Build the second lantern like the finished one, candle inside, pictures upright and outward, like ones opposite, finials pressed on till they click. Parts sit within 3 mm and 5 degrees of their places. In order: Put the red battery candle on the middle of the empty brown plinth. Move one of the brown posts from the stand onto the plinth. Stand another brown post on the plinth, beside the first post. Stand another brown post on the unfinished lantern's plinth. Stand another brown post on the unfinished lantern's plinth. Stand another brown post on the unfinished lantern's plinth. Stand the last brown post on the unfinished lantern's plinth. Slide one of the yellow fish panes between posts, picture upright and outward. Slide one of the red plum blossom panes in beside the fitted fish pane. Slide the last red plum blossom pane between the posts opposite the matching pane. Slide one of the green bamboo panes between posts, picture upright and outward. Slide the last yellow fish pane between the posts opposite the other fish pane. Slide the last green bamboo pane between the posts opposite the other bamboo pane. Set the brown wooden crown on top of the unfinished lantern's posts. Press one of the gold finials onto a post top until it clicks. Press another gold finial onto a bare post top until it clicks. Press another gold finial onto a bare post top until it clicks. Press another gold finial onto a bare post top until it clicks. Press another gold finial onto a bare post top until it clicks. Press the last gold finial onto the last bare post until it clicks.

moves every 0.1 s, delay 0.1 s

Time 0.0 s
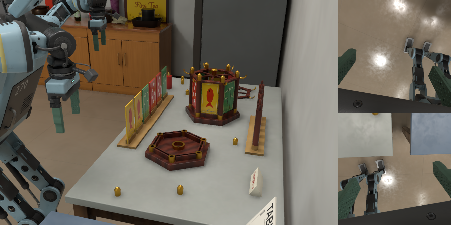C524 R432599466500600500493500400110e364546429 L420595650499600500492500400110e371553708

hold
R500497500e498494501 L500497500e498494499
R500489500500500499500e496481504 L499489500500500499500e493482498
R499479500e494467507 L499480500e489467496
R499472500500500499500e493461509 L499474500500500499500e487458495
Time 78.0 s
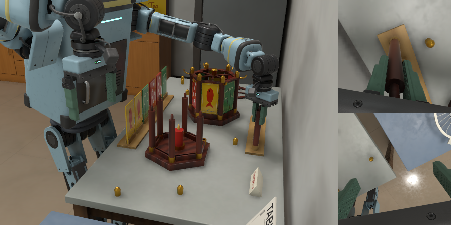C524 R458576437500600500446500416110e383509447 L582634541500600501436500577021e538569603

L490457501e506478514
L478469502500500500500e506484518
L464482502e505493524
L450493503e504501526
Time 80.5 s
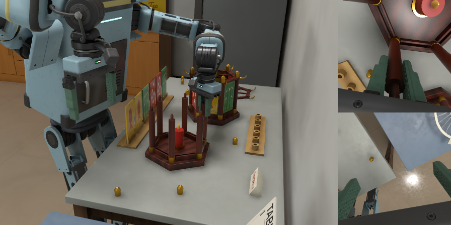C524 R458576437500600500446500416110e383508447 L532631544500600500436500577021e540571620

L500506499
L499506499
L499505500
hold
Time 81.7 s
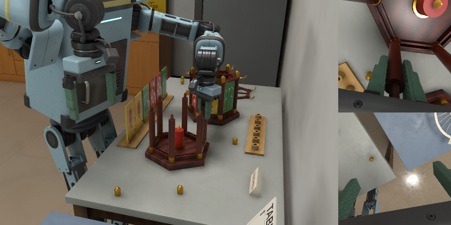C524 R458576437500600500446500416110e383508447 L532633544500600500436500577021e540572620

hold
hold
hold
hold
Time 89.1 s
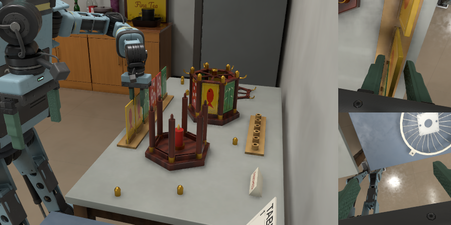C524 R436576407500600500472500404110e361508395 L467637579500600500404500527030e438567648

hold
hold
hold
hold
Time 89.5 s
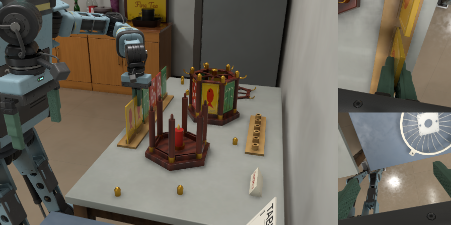C524 R436576407500600500472500404110e361509395 L467637579500600500404500527004e438567649

hold
L500477500e500489502
L500454500500501500500
L499444500500505500500
L499445500500510500500
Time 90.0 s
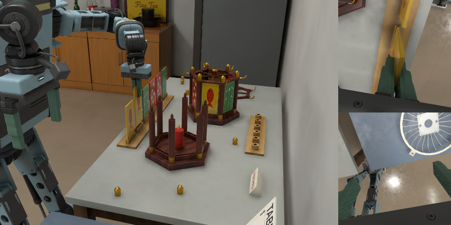C524 R436576407500600500472500404110e361508395 L467624579500600500404500529004e438563649

L500440500501514500500
L501439498501515501500
L504443493500515501500
L509449485500514500500e519483482
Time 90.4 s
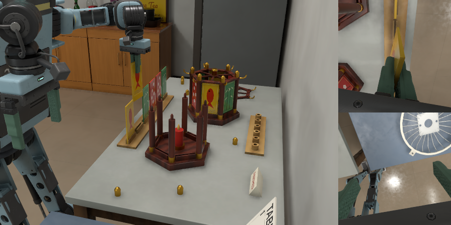C524 R436576407500600500472500404110e361508395 L468598578500600500412500547004e439556649

L519459472500514500500e529484470
L527469460500515500500e535485458
L532480452500516500500e534483452
L535487449500515500500e529478451
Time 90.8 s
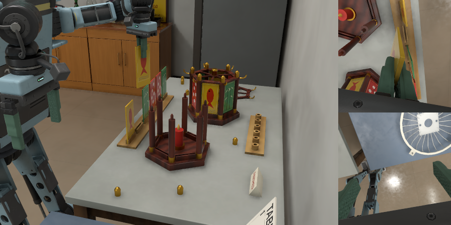C524 R436576407500600500472500404110e361509395 L477582565499600500425499566004e451550637

L535493448500515500500e525480449
L535497448500515499500e521488446
L536497447499515499500e517493444
L536499448499515499500e514495441
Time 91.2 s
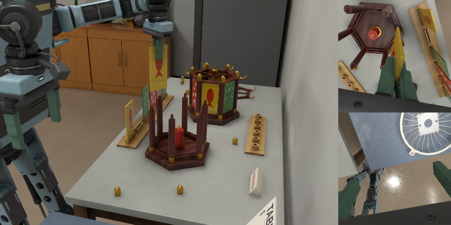C524 R436576407500600500472500404110e361509395 L492579543499600500442499581004e462542614

L536501449500515499500e510496439
L534499450500515499500
L530503455500514499500
L526510462499512499500
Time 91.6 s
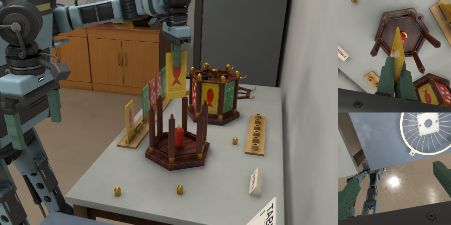C524 R436576407500600500472500404110e361509395 L508578521499600500462499592004e467539587

L518526476499509499500
L511542489500506499500
L506555498500503500500
L503561500e503529505
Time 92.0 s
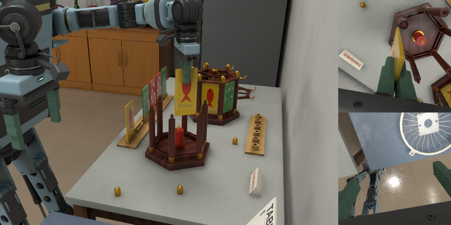C524 R436576407500600500472500404110e361509395 L514591512500600500474499596004e466544571

L501563500e501532505
L500561500
L500552500
L500540500
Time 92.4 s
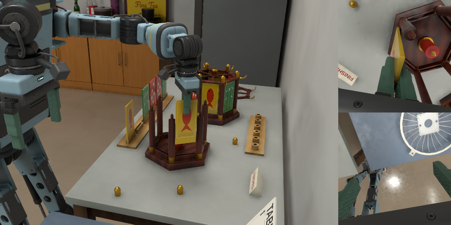C524 R436576407500600500472500404110e361509395 L514618512499600500474500597004e467558572

L500521500
L500507500
hold
hold
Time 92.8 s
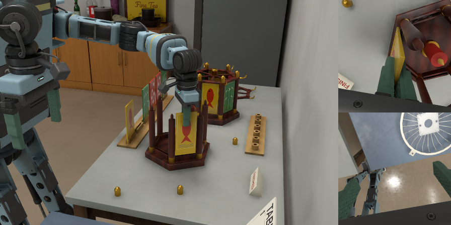C524 R436576407500600500472500404110e361509395 L514626512499600500474500597004e466564571

hold
L502501502
L503502504
L502504506499500499500
L499505507497500498500
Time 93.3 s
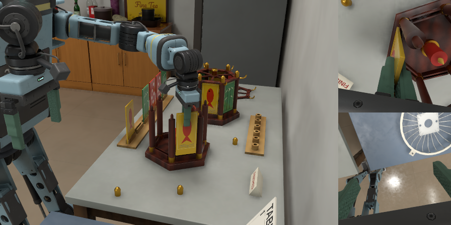C524 R436576407500600500472500404110e361509395 L515626513499600500474500597004e466564572

L498506506
L499506503
L500505501
L499504502
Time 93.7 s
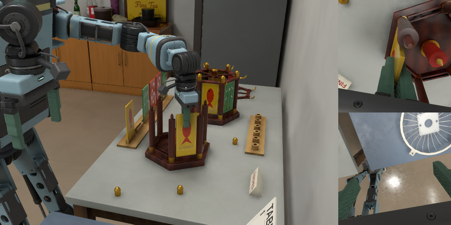C524 R436576407500600500472500404110e361509395 L514629515501600497474503596004e467566577

L499504504
L499503505
L499503506
L498503506
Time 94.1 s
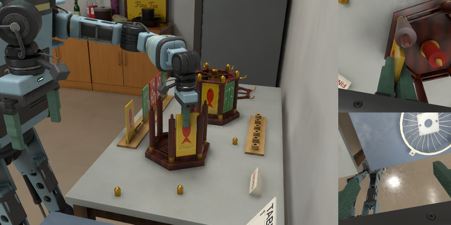C524 R436576407500600500472500404110e361509395 L514629516501600496474504596004e467566578

L498503506
L499503505
L500503503
L501505501503500501500
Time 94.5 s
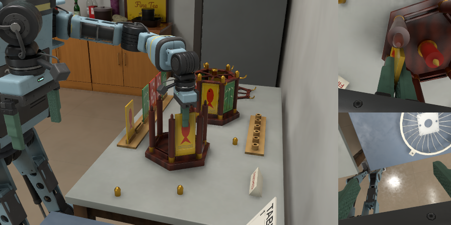C524 R436576407500600500472500404110e361509395 L514629517501600496474505596004e467566581

L501508498
L501510497503500501500
L501510497
L501510497502500500500
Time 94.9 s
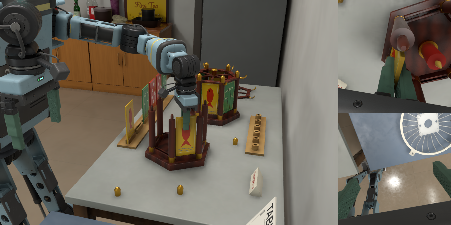C524 R436576407500600500472500404110e361509395 L514632517500600498473502596004e467568577

L500509498
L500509500500499500500
L500508501500498500500
L500506500500497500500
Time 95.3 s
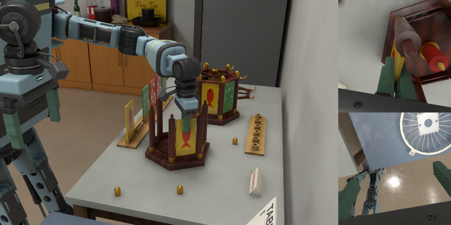C524 R435576407500600500472500404110e361508395 L514634516500600500473500596004e466568574

L500505500
hold
hold
L501500500500500500500
hold
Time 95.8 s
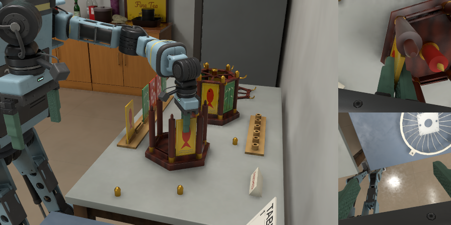C524 R436576407500600500472500404110e361509395 L514634516500600500471500596004e466568575

hold
hold
L500501500500500500526
hold
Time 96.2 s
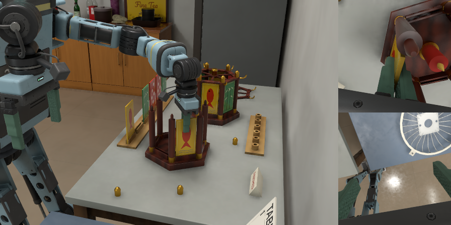C524 R436576407500600500472500404110e361509395 L514634516500600500472500596004e466568575

hold
hold
hold
L500500500
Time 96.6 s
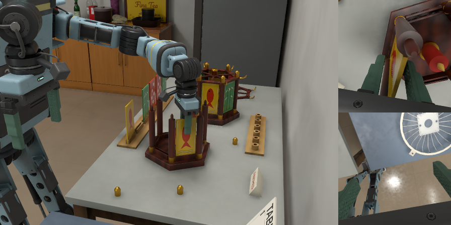C524 R436576407500600500472500404110e361509395 L514634516500600501472499596030e466568575

hold
hold
hold
L499473500499498500500
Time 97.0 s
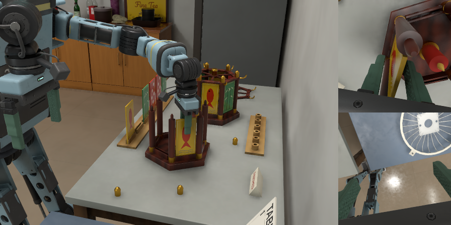C524 R436576407500600500472500404110e361509395 L514634516500600501472499596030e466568574

L499449502499496500500
L498447509500486500500
L495464518501473500500
L494478532500463500500e503489537
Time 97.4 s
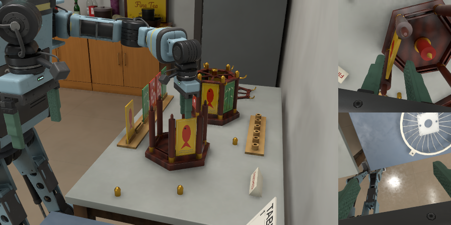C524 R436576407500600500472500404110e361508395 L514618517500600500462500593030e468561579

L492488544499458500500
L491495550500456501500
L490497551500456501500
L490497550500455500500
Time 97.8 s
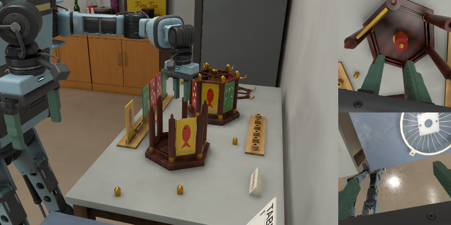C524 R436576407500600500472500404110e361509395 L511611534500600500417500555030e467559598

L490497549500455500500e487498547
L489499550500455501500
L490500550499456501500
L490503550500456501500
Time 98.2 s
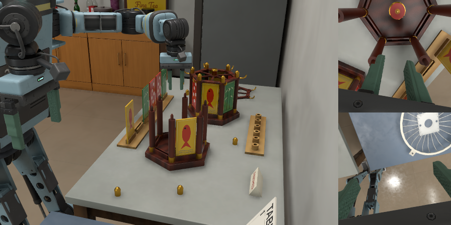C524 R436576407500600500472500404110e361509395 L506609556501600500400501491030e461559619

L490504550500455501500
L490505549500455500500
L490506550500456500500e473497536
L490506550500456500500e472495533
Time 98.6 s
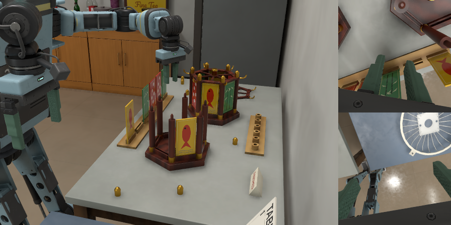C524 R436576407500600500472500404110e361509395 L501611578500600500428500431030e451560636

L491506549500455500500
L490507549500455501500
L490506549499456500500
L490506550499456500500
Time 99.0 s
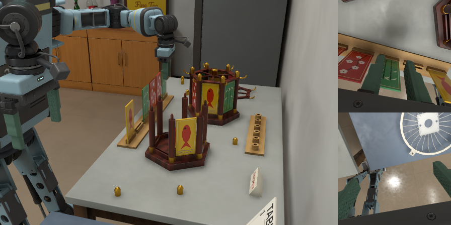C524 R436576407500600500472500404110e361508395 L496613599500600500486500401030e438559649

L490506550500455500500
L490506549500455501500
L490506549500456500500
L490506550500456500500
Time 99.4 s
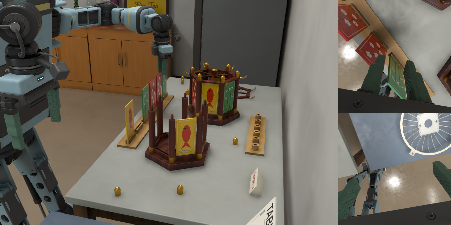C524 R436576407500600500472500404110e361508395 L492616621500600500551500414030e425557659

L490507548500457500500
L492511540500464500500
L494514531500472500500
L497510516500485500500
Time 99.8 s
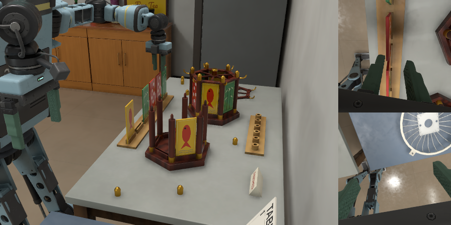C524 R436576407500600500472500404110e361508395 L487619641500600500592500460030e415554664

L499504505500495500500
L500500500
hold
L500502500
